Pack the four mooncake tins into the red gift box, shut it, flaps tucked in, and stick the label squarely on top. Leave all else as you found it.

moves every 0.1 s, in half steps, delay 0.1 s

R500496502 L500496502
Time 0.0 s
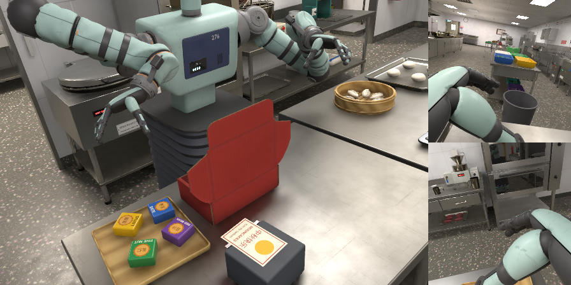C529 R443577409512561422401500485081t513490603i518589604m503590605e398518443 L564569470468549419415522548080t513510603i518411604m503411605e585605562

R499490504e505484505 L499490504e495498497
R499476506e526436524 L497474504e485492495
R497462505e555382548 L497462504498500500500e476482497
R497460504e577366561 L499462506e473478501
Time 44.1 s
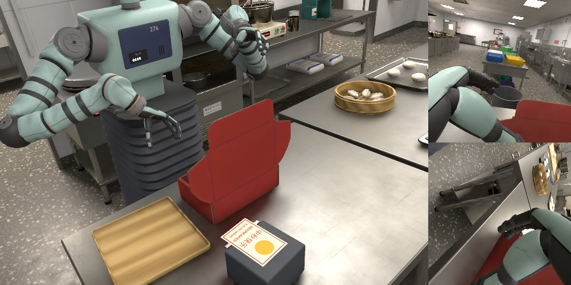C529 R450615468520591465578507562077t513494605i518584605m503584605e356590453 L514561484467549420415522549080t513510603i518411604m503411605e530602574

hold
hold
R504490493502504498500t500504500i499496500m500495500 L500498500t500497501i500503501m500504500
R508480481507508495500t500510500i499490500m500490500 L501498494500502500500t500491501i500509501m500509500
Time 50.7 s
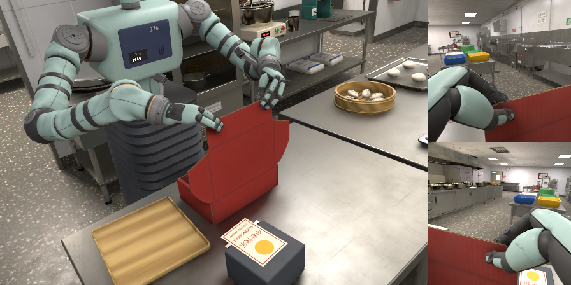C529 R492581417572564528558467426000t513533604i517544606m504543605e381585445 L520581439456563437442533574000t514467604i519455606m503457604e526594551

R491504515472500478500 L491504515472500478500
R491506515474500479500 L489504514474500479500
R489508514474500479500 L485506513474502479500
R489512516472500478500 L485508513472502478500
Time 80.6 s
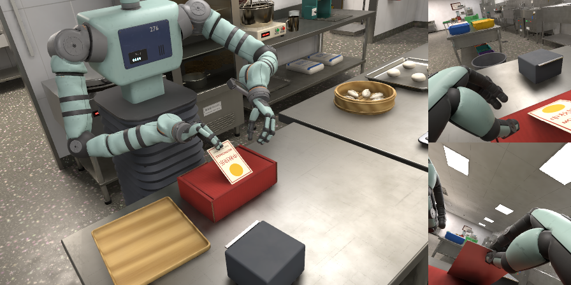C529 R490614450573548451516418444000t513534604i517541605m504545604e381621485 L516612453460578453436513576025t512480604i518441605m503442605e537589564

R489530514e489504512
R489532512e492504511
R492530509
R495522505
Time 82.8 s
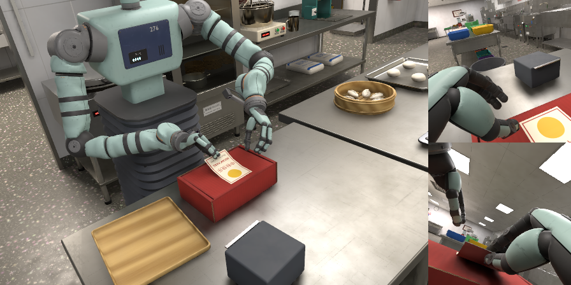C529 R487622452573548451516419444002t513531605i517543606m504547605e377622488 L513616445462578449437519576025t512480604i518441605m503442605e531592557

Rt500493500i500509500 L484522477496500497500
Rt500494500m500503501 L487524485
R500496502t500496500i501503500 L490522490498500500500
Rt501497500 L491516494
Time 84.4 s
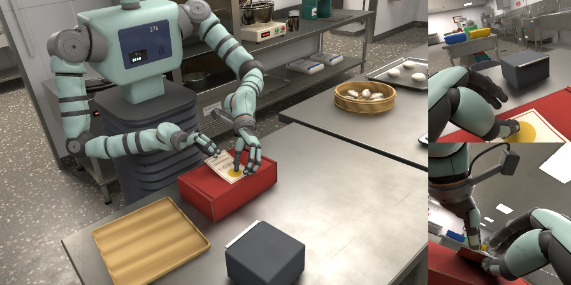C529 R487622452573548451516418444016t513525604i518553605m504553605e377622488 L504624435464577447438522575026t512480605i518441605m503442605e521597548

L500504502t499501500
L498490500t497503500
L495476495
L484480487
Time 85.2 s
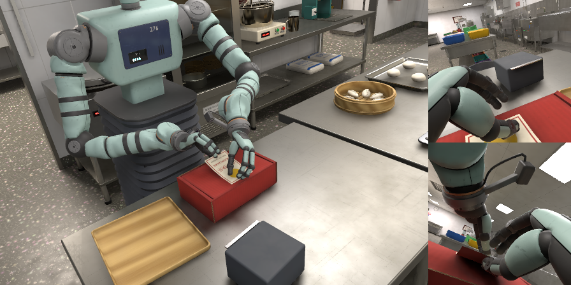C529 R487622453573548451516418444016t513525604i518553605m504553605e377622489 L500624431464577447438522575026t512481604i518441605m503442605e518597544

R497498504
Lt498502501
hold
Lt497503501
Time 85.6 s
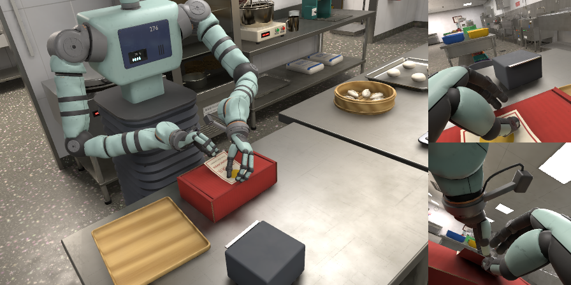C529 R486622454573548451516418444016t513525604i518553605m504553605e376622489 L499626431463577447438522575024t515478604i518441605m503442605e517598544

Lt496503500
hold
Lt495503500
R497498504 L500498500t495504500
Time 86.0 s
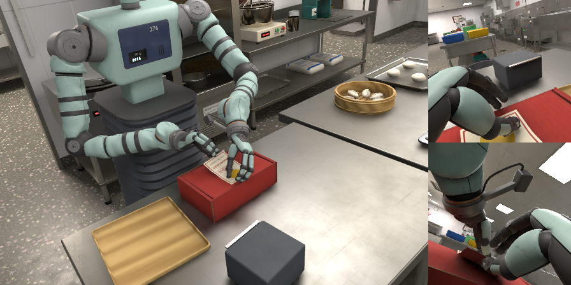C529 R486622454573548451516418444016t513525604i518553605m504553605e376622489 L499626431463577447438522575024t515479604i518441605m503442605e517598544

R492496509 L500488498e505490495
R483494515 L493480503502500500500t495504501
R471492521 L484476519505500505500t498501500
R455486512e457496500 L468478539509500508500t501499500
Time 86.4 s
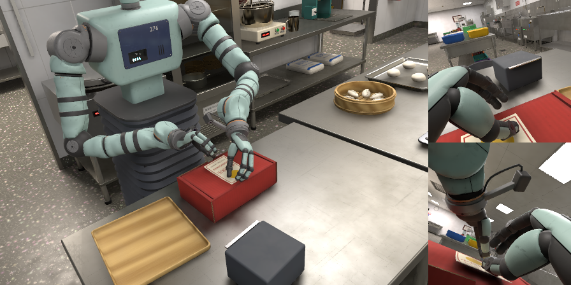C529 R485621455572548451516419444016t513525604i518553605m504553605e375623490 L499624430463577448438521575028t510482604i518441605m503442605e518596543

R436480485e438486484 L454488556511500508500t503498500
R427476459499500504500e428474472 L452500556511500508500
R426470449502498511500e428464459 L463512542509500508500
R435462445503494517500e432452444 L479520526
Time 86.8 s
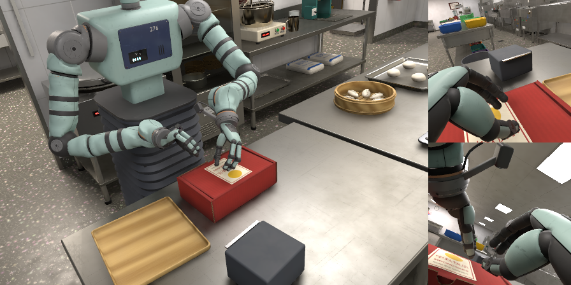C529 R472618452572549451517419444016t513525604i518553605m504553605e362620488 L491622441459578453436512576026t512481605i518441605m503442605e518600549

R446454444504492523500e441436425 L491524513t500499500
R452450446505490527500 L497518504496502497500
R455450448507490528500 L499508504486500487500
R464456456507492526500 L499498506484500487500m500499501
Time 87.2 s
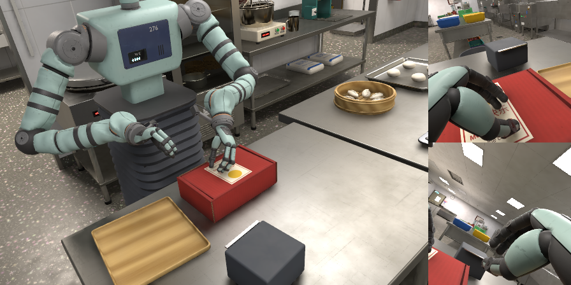C529 R458609440566562457534425443015t513525604i518553605m504553605e347605473 L488626444458578454437511577025t513480605i518441605m504442605e517603552

R476468469504494519500 L501482504m499498501
R485480483502496511500 L511478508498500498500t499501500
R495490495 L522488521
R500496502 L524502525m500500499
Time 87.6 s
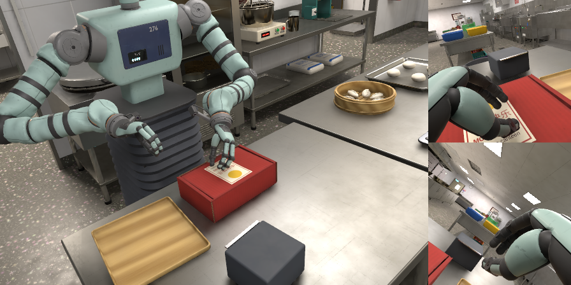C529 R452603432558572463547433443015t513525604i518553605m504553605e341590462 L489624445463577449438520576025t513480605i518441605m503441606e517605554

L513516517e511500514
L505518505505500505500
L504508499516500513500
L504496499516500513500
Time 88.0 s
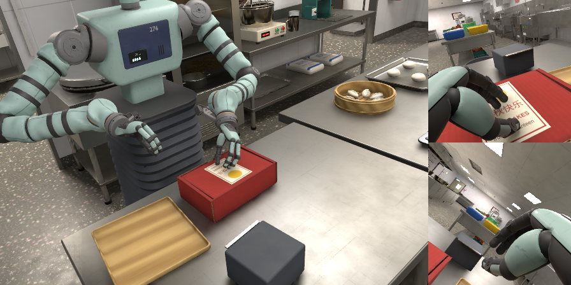C529 R452603433558572463547433443015t513525604i518553605m504553605e341589462 L492626448462577450437518576025t514479604i518441605m503441605e520605557

L504482501509500508500m500500501
L511478508
L522486523
L524502525
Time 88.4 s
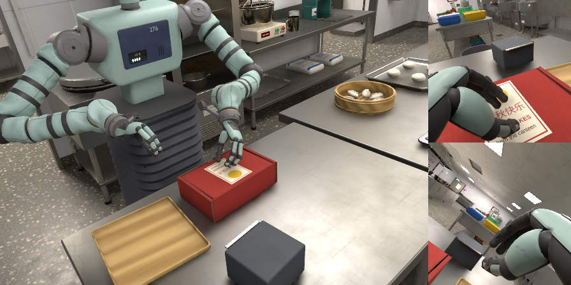C529 R452603432558573463547433443015t513525604i518553605m504553605e341589462 L493624448457578456437508577026t513480605i518441605m504441605e522601556

L513516515
L505518507495500495500
L499508504484500487500
L497506504484500487500
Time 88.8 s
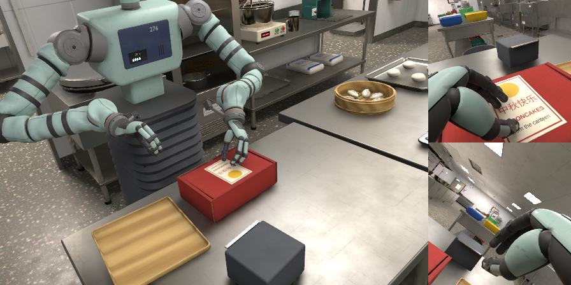C529 R452603432558573463547433443015t513525604i518553605m504553605e341589462 L497626451458578454437511577026t513480605i518441605m504441605e524603560

L497504504491500492500m499500501
hold
hold
Lt497502500
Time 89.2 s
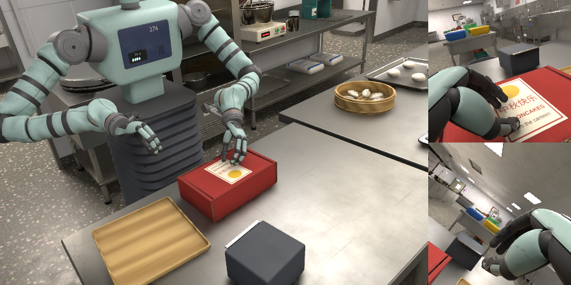C529 R452603433558573463547433443015t513525604i518553605m504553605e341589462 L497626452463577448438521576025t515479604i518441605m503441605e522605563

hold
Lt496502500
R502498502
hold
L500504500t495503501
hold
Lm500500499
L500502500t494506500i500497500m500497499
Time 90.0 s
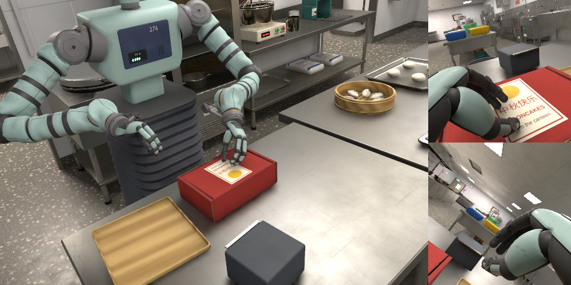C529 R452603433558572463547433443015t513525604i518553605m504553605e341590462 L497626452463577448438521576025t514479605i518441605m503441606e522605562

L500494500t494513500i500492500m500492500
L500482502t494516499i500491500m500491500e507490495
L504460509500500498500t495516499e517482497
L510440520501498496500t500506499m500497500e524478503
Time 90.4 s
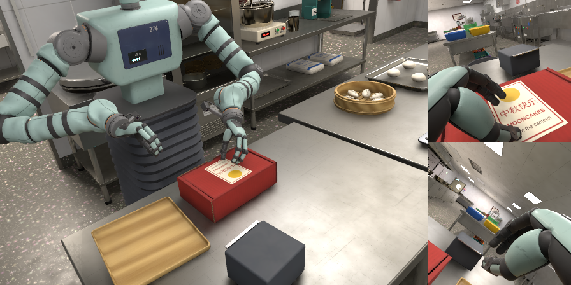C529 R452603432558573463547433443015t513525604i518553605m504553605e341590462 L497624452463577449438521576044t509491605i518434605m503434605e523604562

L524436543504498491500t503498500
L540442565507496487500t504495500
L548448579509496485500
L549452581509496483500
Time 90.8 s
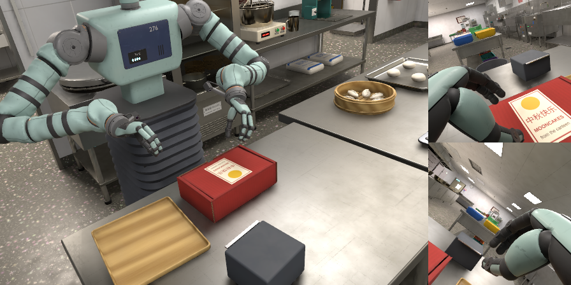C529 R452603432558572463547433443015t513525604i518553605m504553605e341590462 L504611462470582450438523575046t512491604i518432605m503432605e530599567

L548456579509496483500
L545460574509496485500e538456554
L532468555506498489500e530462543
L520480534504498493500e517476526
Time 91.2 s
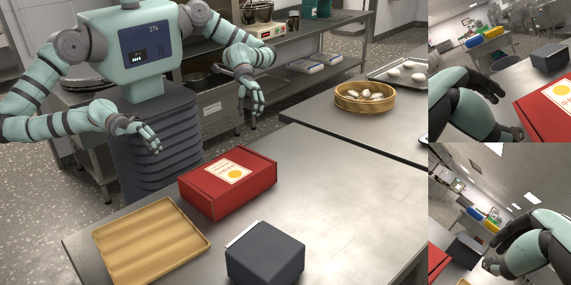C529 R452603433558572463547433443015t513525604i518553605m504553605e341590462 L514602478481587455438525574045t512490604i518432605m503432605e538591580

L511490518
hold
hold
hold
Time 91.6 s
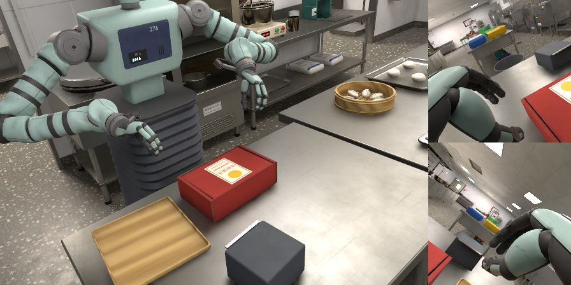C529 R452603432558573463547433443015t513525604i518553605m504553605e341590462 L516601482484588456438526574045t512490604i518432605m503432605e541588583

hold
hold
hold
hold
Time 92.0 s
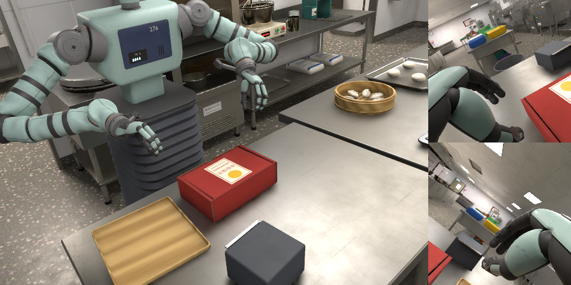C529 R452603433558573463547433443015t513525604i518553605m504553605e341590462 L516601482484588456438526574045t512490604i518432605m503432605e541588583

hold
hold
hold
hold
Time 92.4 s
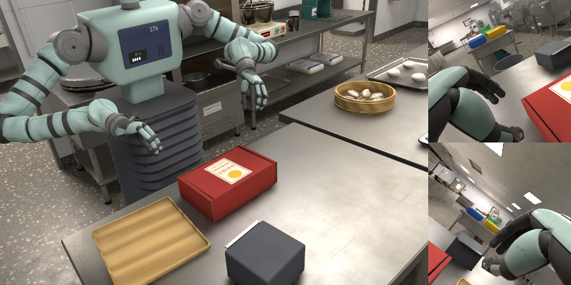C529 R452603432558573463547433443015t513525604i518553605m504553605e341590462 L516601482484588456438526574045t512490604i518432605m503432605e541588583

done
